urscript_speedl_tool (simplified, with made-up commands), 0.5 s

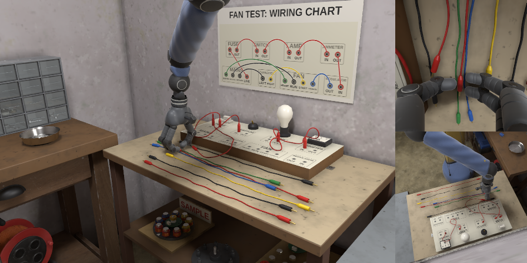R -94 484 1238, -7 99 8, -75 0 -66, 16, tips 0 -20 159, 15 18 160, -15 18 160. Base. Camera 496, -1 32 95, 100 4 0

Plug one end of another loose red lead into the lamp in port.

speedl(in_tool([0.003, 0.000, 0.019, 0.00, 0.00, 0.00]), a=5)
rq_move(239)
set_thumb([0.000, 0.007, -0.005])
set_index([0.000, -0.007, -0.003])
set_middle([0.000, -0.008, -0.003])
set_base([0.000, 0.000, 0.000])
